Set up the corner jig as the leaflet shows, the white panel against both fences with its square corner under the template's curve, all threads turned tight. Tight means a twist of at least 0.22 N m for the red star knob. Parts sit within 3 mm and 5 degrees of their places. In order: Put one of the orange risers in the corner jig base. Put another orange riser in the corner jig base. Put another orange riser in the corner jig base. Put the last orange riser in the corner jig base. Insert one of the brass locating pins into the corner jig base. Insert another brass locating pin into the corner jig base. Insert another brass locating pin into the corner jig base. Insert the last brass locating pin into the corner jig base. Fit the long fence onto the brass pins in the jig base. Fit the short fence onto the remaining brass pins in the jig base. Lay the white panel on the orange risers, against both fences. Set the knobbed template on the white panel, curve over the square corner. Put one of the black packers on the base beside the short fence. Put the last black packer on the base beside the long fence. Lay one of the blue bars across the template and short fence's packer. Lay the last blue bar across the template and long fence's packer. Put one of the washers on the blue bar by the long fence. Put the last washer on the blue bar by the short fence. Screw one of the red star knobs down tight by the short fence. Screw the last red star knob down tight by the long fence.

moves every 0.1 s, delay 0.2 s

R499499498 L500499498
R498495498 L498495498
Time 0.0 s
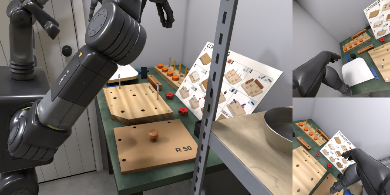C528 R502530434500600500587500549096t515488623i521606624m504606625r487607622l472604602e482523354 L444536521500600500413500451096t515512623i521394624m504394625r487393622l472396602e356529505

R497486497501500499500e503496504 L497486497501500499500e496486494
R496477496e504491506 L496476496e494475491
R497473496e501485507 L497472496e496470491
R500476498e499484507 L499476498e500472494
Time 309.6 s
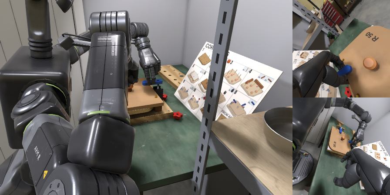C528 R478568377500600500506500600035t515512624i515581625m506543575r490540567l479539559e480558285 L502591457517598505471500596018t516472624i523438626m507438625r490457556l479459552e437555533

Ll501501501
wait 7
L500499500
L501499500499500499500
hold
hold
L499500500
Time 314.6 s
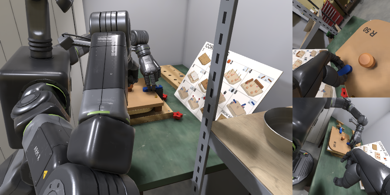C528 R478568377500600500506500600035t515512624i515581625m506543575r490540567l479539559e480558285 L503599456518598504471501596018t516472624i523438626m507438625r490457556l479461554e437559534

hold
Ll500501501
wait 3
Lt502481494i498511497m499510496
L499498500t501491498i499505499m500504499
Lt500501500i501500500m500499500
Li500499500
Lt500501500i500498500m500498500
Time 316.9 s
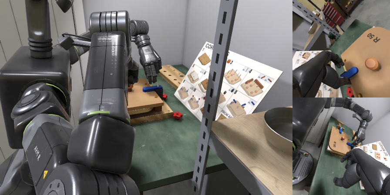C528 R478568377500600500506500600035t515512624i515581625m506543575r490540567l479539559e480558285 L503589456518598504471501596036t515479624i523428625m506428625r490459565l479461560e438556533

Lt501526499i495474498m500521459
Lt500520496i494482496m501510466
Lt500511497m501502485
Lm501501494
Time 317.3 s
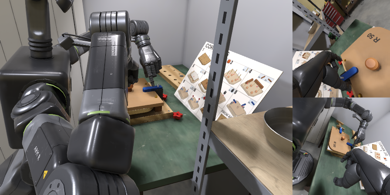C528 R478568377500600500506500600035t515512624i515581625m506543575r490540567l479539559e480558285 L503589456518598504471501596062t515505625i519400626m505456586r490460566l479461560e438556533

Lm500500497
hold
hold
hold
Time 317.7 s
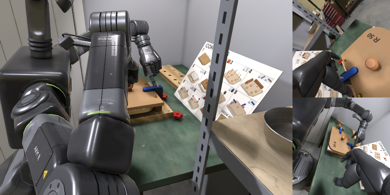C528 R478568377500600500506500600035t515512624i515581625m506543575r490540567l479539559e480558285 L503589456518598504471501596071t515512623i515394623m506457575r490460566l479461560e438556533

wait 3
L503501511499495501500t500492502i500509502
L508503522499490501500t500486502i500515502
L512504532498486501500t500485500i500517496
L514505536498484501500t500488496i500513491e485502506
L516506541498482502500t500491490i500511484e485503506
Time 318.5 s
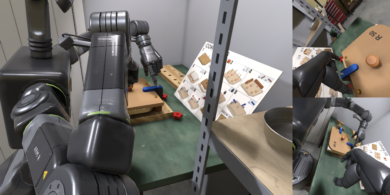C528 R478568376500600500506500600035t515512624i515581625m506543575r490540567l479539559e480558285 L505590461516599505464501593060t515505625i515403625m506457575r490460566l479461560e435557534

L516506542498482502500t501489484i501510487e487504505
L516506542498482501500t500491486i501510492e488502504
L516506541498481501500t501489492i501503498e491503503
L517505541498481502500t500496497i500504500e495504502
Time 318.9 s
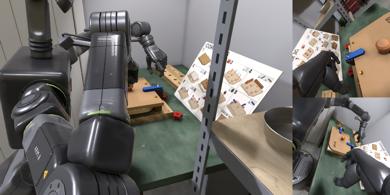C528 R478568377500600500506500600035t515512624i515581625m506543575r490540567l479539559e480558285 L512593478512599505442503581034t516489615i516422610m506457575r490460566l479461560e429558537

L518506540498482502500t500496499e498503501
L520506538499482501500t500500499i500502499e503499499
L523507536499481501500t500496499i501505498m500500498r500500499l500500498
L526506532498481501500t500498500i500501500m500499500r500500501l500499500
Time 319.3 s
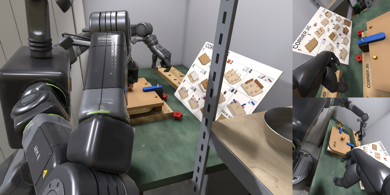C528 R478568377500600500506500600035t515512624i515581625m506543575r490540567l479539559e480558285 L519595495508600504421504562023t516480607i517428608m506457575r490460566l479461560e427560538

L530506529498481502500i500503500m500500499r500499500l500500499
L537505523499482502500i500498501m500500501r500500501l500500501
L543506517499482501500
L548506509499482501500e543495478
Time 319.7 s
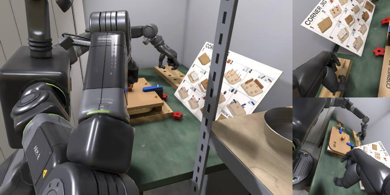C528 R478568377500600500506500600035t515512624i515581625m506543575r490540567l479539559e480558285 L531599510504600503407502537019t516478606i517431607m506456574r490460566l479461559e432560536

L550506505498482501500e545496473
L543509502499486500500e539502474
L531516501500490500500e529506479
L517518500500494500500
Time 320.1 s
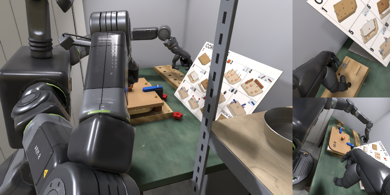C528 R479568377500600500506500600035t515512624i515581625m506543575r490540567l479539559e480558285 L551602515500600500401500511019t516478606i517429608m506457574r490460566l479461560e449559527

L505516499
L500509500
hold
hold
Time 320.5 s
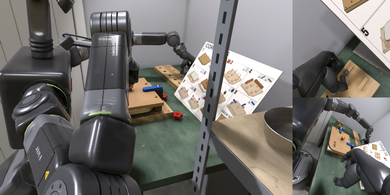C528 R479568377500600500506500600035t515512624i515581625m506543575r490540567l479539559e480558285 L560609515499600500400499501019t516478606i517429608m506457574r490460566l479461560e458562521

L499499499
hold
L499501500
L499502501500500499500
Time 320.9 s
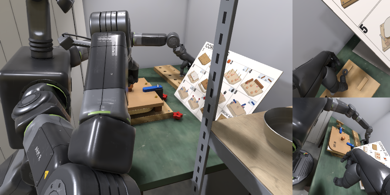C528 R479568377500600500506500600035t515512624i515581625m506543575r490540567l479539559e480558285 L560610515500600500400500501019t516478606i517429608m506457574r490460566l479461560e458562521

L499503501
L499503501
L499503500
L499503500
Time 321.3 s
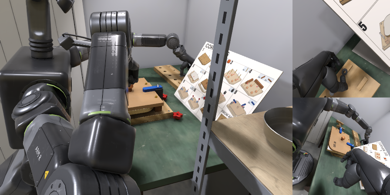C528 R479568377500600500506500600035t515512624i515581625m506543575r490540567l479539559e480558285 L560612515500600500400500501019t516478606i517429608m506457574r490460566l479461560e457563521

L499504500
L499504500
L499504500
L499504500
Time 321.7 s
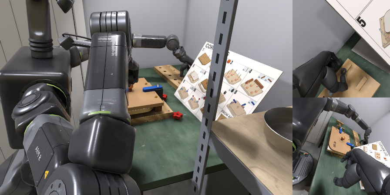C528 R479568377500600500506500600035t515512624i515581625m506543575r490540567l479539559e480558285 L560614515500600500400500501019t516478606i517429608m506457574r490460566l479461560e457564521

L498504500
L499503500
L499501500
hold
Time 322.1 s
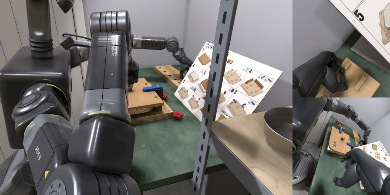C528 R479568377500600500506500600035t515512624i515581625m506543575r490540567l479539559e480558285 L560616516500600500400500501019t516478606i517429608m506457574r490460566l479461560e457565521

hold
Lt501497500i500503500
Lt501495500i500505500
Li500505500
Li501505500
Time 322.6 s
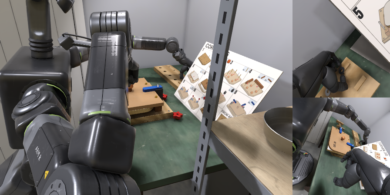C528 R479568377500600500506500600035t515512624i515581625m506543575r490540567l479539559e480558285 L560616516500600500400500501017t517476606i517431608m506457574r490460566l479461560e457565521

Lt500498500i500505500
Li500505500
Lt500497500i500505500
Lt501497500i501505500
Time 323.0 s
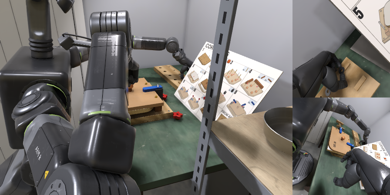C528 R479568377500600500506500600035t515512624i515581625m506543575r490540567l479539559e480558285 L560616516500600500400500501010t517472606i518437608m506457574r490460566l479461560e457565521

Lt500500499i500501499
Lt501498498i501503497m500500498r500500498l500500499
Lt500497498i501504497m500500497r500500497l501500497
Lt500496498m500500497r500500497
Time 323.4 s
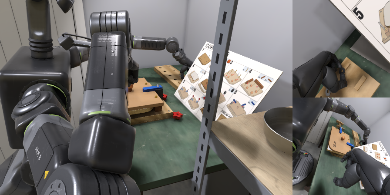C528 R479568377500600500506500600035t515512624i515581625m506543575r490540567l479539559e480558285 L560616516500600500400500501009t517472607i518438608m506457574r490460566l479461560e457565521

Lm500500497r500500497l501499497
Lt499497498m500500497r500500497
Lm500500497r500500497l500500498
L499498500m500500497r500500497l500500498
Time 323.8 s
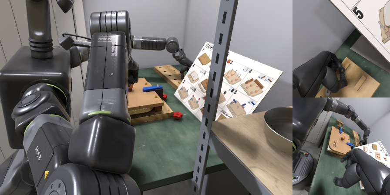C528 R479568377500600500506500600035t515512624i515581625m506543575r490540567l479539559e480558285 L560616516500600500400500501008t518470606i518437608m506457570r490460562l479460556e457565521

L499495500
L499491500m500500497r500499498l500499498
L499485500
L496481499
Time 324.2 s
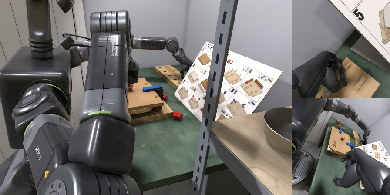C528 R479568377500600500506500600035t515512624i515581625m506543575r490540567l479539559e480558285 L560615516500600500400500501008t518470607i518437608m506457567r490460559l479460554e457565521

L487479496m500499499r499499499l500499499
L475479492e480483514
L462481488e469483520
L454485485500499500500
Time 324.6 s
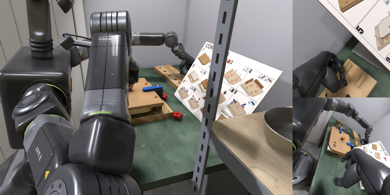C528 R479568377500600500506500600035t515512624i515581625m506543575r490540567l479539559e480558285 L556608514500600500400500501008t518470607i518437608m506456565r490459558l478459552e455562523

L450488482
L450487479500499501500
L453486474
L458485468e476492508
